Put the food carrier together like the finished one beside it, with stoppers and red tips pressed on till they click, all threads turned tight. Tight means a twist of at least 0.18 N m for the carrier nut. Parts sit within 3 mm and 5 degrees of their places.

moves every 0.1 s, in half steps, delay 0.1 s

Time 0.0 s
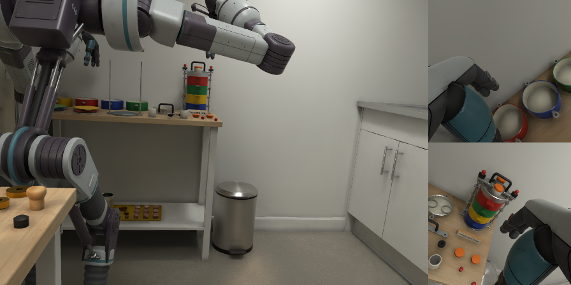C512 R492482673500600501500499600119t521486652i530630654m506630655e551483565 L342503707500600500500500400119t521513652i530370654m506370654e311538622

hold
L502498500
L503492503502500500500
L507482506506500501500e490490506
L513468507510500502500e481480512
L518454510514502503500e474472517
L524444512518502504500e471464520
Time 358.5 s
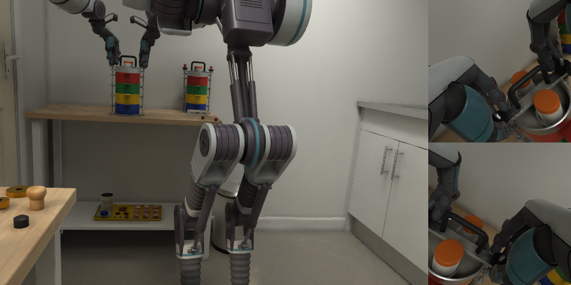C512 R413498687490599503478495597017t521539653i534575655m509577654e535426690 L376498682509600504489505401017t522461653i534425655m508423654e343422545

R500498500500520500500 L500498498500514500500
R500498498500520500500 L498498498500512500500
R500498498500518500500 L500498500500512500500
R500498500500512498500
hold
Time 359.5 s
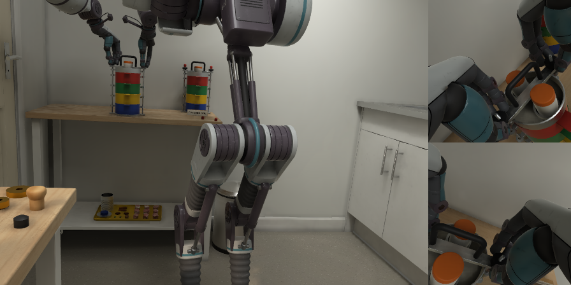C512 R413498687491600505504496600017t521539653i534575655m509577654e527427688 L376498682509600502473505404017t522461653i534425655m508422654e343423546

R500498498502526500500 L500498498500512500500
R500498498500526500500 L500498498500512500500
R500498500500526500500 L500498500500512500500
R500498500500526498500 L500498500500514500500
R500498500500526498500e469484485 L500498500500514500500
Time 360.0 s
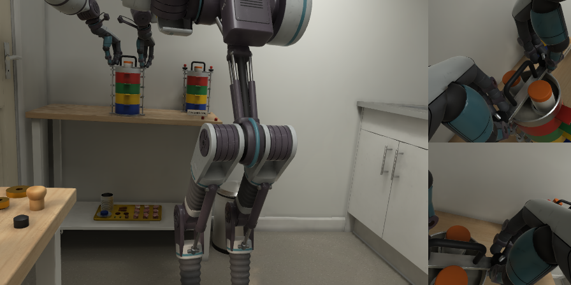C512 R413498687492599507527496596017t521539653i534575655m509577654e520428686 L376498682509600501463505407017t521461653i534425655m508422654e343424548

R500498500500524500500 L500498500500512500500
R500498498500524500500t506526491m499488495 L498498498500512500500
R500498500500524500500 L500498500500512500500
R500498500500516498500 L500498500t501477492i498513495
hold
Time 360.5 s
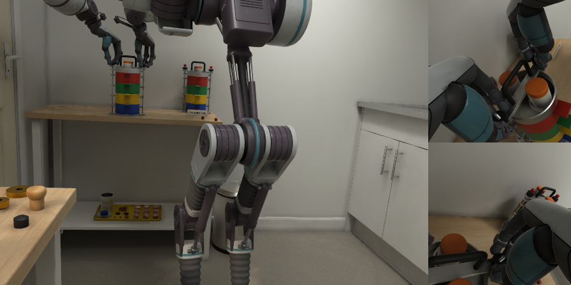C512 R413498687495600508547496588016t522539653i534574654m509577654e512427682 L376498682509600500453505412017t521461653i534425655m508422654e343425550

hold
Rt503520494i498490497m499491496 Lt501483495i498510497m500508497
Rt501507498i499497499m500497499 Lt500494498i499503499m500503499
Rt500499500i500501500m500501500 L500498498500502500500t500501500i500499500m500499500
hold
Ri500501500m500501500 Lt500501500
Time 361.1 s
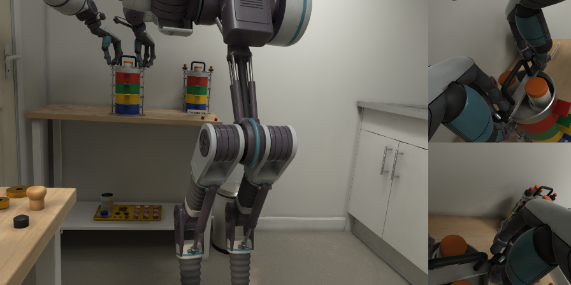C512 R413498687495600508547495588020t522537653i534576655m509578654e512427682 L376498682510600500452505412020t521462653i534423655m508421654e343425550

Rt500500499m500501500 Li500499500m500499500
Rt500498500i500503500m500503500 Lt500503500i500497500m500497500
Rt500496500i500504500m500504500 Lt500504500i500496500m500496500
Rm500503500
Rt500498500i500504500m500501500 Li500497500m500499500
Lm501501500
Rt499500500
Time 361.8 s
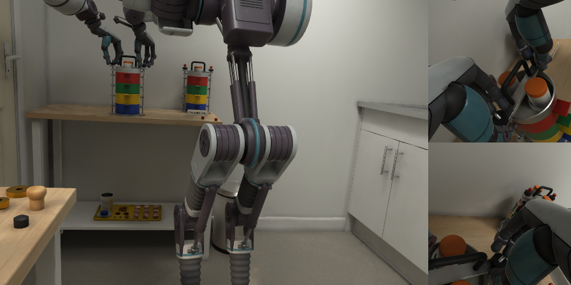C512 R413498687495600508547495588029t522533653i534581655m509583654e512427682 L376498681510600500452505412029t521467653i534418655m508417654e343425550

R500500500500496500500 L500500500500498500500
R502500498500476502500 L500500500498486498500
R502500498502450502500 L500500500498472498500
R505498503502420502500 L500500498500458500500
R505496503500402502500 L502500498500450502500
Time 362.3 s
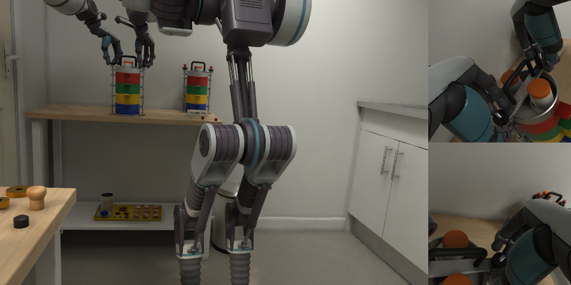C512 R413499687493599507525495597029t521533653i534583655m509583654e522424686 L376498682511599501465504407029t521467653i534417655m509418654e343424547

R506496501500412502500 L504500499500446502500
R504498501500430502500 L504500499500446502500m500499500
R502500502500440502500 L500500498500446502500e502490492
R499500504500446502500 L498500498500444500500
R500500502500456502500 L500500500500438500500e501494513
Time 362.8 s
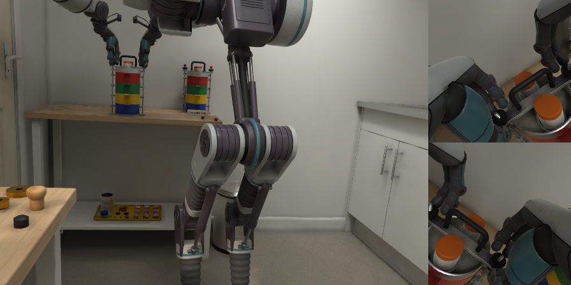C512 R413498687490599502463494593029t521533653i534583655m509583654e539424690 L377498681509600504507504400029t521467653i534417655m509417654e344420544

R502500502500464502500 L502500500500434502500
R502500502498468502500 L502500500499434504500
R502502502498468502500 L502498502500436502500
R500500502500466502500 L503500503500438502500e513472562
R500500502500476500500 L502502500500456502500
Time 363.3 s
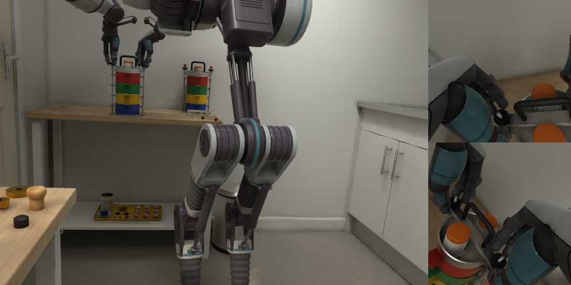C512 R413498687490599498434494575029t521533653i534583655m509583654e549426692 L376498681505599509559504420030t521467653i534417655m509417654e345415551

hold
hold
hold
hold
hold
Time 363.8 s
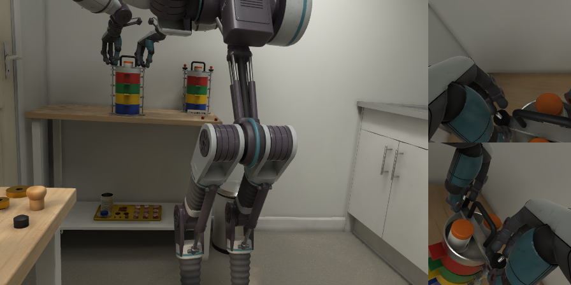C512 R413498687490599497426494567029t521533653i534583655m509583654e551426693 L376498681502600510574505432030t521467653i534417655m509417654e346413557

hold
L500502502
L500502500
hold
hold
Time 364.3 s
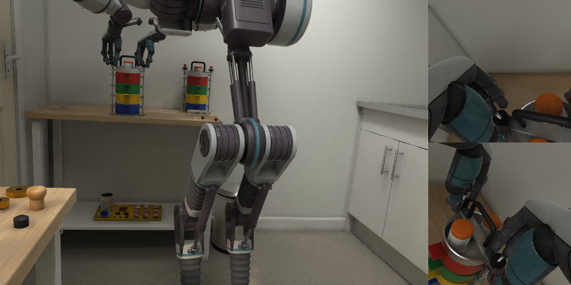C512 R413498687490599497426494567029t521533653i534583655m509583654e551426693 L376498682502600509573505432030t521467653i534417655m509417654e346413558

hold
R500502500t500502500i500497500m500498500 L500500502t500498500i499504500m500502500
Rt500505500i500494500m500496500 L502500502t500496500i499506500m500505500
Rm500496500 L502500502
Rt500504500i500494500m500495500 Lt500496500i500506500m500505500
Rt500499500m500495500 Lt500501500i500501499m500505500
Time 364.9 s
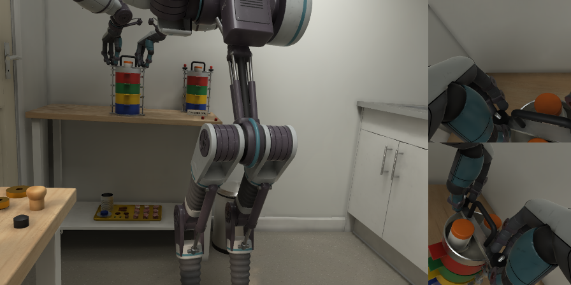C512 R413498687490599497426494567022t521536653i534578655m509579654e551426693 L377498682502600509573505432023t521464653i533421655m509421654e347413558

Rt501506499i499496499m500498499 Lt501493499i500505499m500503499
Rt502522493i498489496m499491496 Lt502477493i498512496m499509496
Rt504536486i497483493m499486493 Lt504465487i497518494m499514493
R502500500500506500500t504535486m499485493 L500500500500506500500t503473490i498514495m499511495
R500498500500512502500t504534486i497483493m499485493 L500498500500512500500t504473491i498516495m499513495
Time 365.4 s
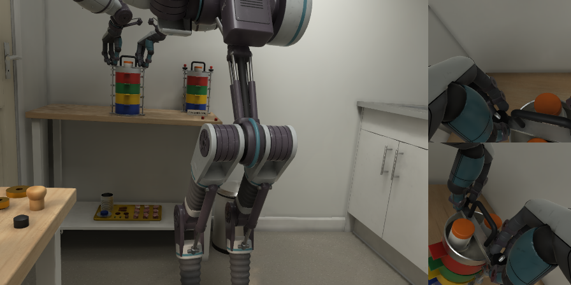C512 R413498687490599497427494568015t521539652i534574654m509576654e551426693 L377499682502600509573505432017t520461652i534424655m509424654e347413558

R500498500500514500500t504533487 L498498500500514500500t504471489i497517494m499514494
R500498500500514500500t505531488i497484494m499486494 L498498500500514500500t503477492i497514495m500511495
R500498502500512500500t505529489i497485494m500487494 L498498500500518500500t503476491
R502498502500510500500t505527490i497486495m500488495 L498500500500524500500t503474491i498514495m500511495
R500498502500508500500t505525491i497487495m500489495 L500498500500524500500t501476492m500510496
